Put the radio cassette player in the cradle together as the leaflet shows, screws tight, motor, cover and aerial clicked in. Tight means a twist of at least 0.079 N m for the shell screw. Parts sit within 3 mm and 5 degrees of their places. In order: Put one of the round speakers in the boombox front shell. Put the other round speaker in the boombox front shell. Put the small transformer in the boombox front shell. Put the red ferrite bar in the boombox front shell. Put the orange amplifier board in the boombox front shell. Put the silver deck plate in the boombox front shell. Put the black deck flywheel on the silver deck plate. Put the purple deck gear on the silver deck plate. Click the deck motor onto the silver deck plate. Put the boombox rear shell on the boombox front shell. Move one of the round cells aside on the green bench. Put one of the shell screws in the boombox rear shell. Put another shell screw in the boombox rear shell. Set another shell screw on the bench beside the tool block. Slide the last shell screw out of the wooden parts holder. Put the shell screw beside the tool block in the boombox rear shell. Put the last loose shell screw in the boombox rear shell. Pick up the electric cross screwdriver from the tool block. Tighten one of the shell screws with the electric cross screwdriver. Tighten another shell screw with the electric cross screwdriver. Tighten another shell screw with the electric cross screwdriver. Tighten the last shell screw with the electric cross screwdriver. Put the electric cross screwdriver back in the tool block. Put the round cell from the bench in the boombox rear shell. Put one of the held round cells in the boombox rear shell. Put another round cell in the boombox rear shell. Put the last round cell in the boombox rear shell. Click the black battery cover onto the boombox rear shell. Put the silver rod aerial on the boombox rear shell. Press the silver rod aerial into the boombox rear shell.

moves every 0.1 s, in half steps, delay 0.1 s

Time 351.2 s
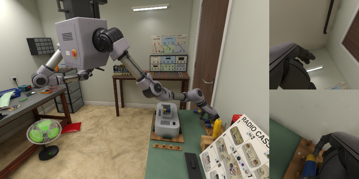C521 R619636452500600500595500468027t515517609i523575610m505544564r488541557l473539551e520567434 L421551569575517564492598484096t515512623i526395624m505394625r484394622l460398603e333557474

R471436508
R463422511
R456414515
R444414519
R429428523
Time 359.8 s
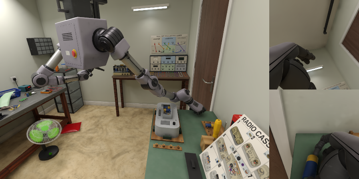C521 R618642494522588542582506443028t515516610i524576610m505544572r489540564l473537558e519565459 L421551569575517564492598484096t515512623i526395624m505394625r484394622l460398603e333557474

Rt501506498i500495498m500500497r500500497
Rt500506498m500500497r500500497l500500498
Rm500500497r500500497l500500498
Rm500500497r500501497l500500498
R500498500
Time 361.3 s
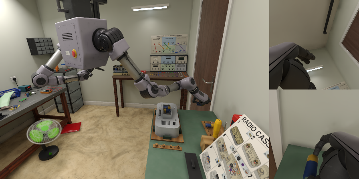C521 R616614479506596529592506461028t515518609i524575609m505545563r488542556l472539551e518569434 L421551569575517564492598484096t515512623i526395624m505394625r484394622l460398603e333557474

R492426448482470512500
R488446453483470511500
R486464460485468510500
R485478466487466510500
R486488470489464512500
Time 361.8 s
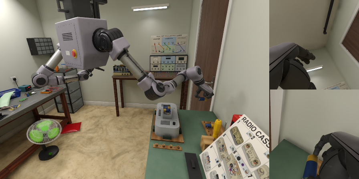C521 R613601468493599515598510485028t515518609i524575609m505545563r488542556l472539551e522564421 L421551569575517564492598484096t515512623i526395624m505394625r484394622l460398603e333557474

R485494471489466512500
R483496475489466509500
R481498476489466509500
R480500478489464509500
R479500481491466507500
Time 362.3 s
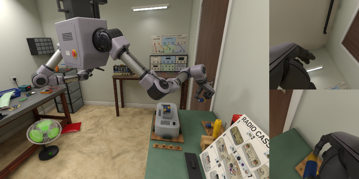C521 R607600460482598500597518515028t515518609i524576609m505545563r488542556l472539551e525558410 L421551569575517564492598484096t515512623i526395624m505394625r484394622l460398603e333557474

R479500483493464508500
R479500486495462507500
R480498488497464505500
R478500489497464505500
R477500490497462505500
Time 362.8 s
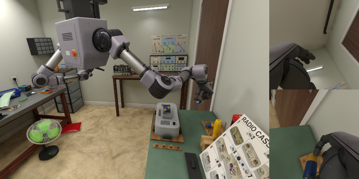C521 R601600455478597486584526548028t515518609i524576609m505545563r488542556l472539551e526551400 L421551569575517564492598484096t515512623i526395624m505394625r484394622l460398603e333557474

R478500492497462505500
R478498492497464505500
R475500494495464507500
R474500493495464507500
R473500496498462507500
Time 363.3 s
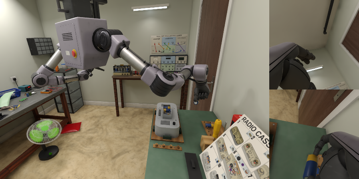C521 R594600453480595475561532572028t515518609i524576609m505545563r488542556l472539551e527546395 L421551569575517564492598484096t515512623i526395624m505394625r484394622l460398603e333557474

R473498496499462506500t502505499r500501499l500501500
R475500497501464504500
R473500496502464503500
R475500497502464503500
R475500497502464503500
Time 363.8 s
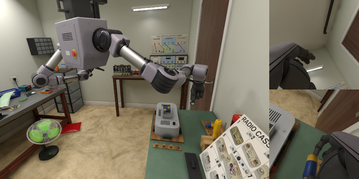C521 R588600452487594470532533589028t516518609i524576609m505545563r488543556l472540551e528540390 L421551569575517564492598484096t515512623i526395624m505394625r484394622l460398603e333557474

R473500498504462505500
R473498498504462505500
R472498500504462505500
R470500498504464505500
R470502498502464503500
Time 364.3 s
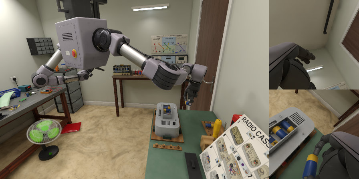C521 R580600452494595469499531595028t516518609i524576609m505545563r488543556l472540551e529535387 L421551569575517564492598484096t515512623i526395624m505394625r484394622l460398603e333557474

R469502499502464503500
R469502499504464505500
R468504498504462505500
R469504499507464505500
R467504500508464507500
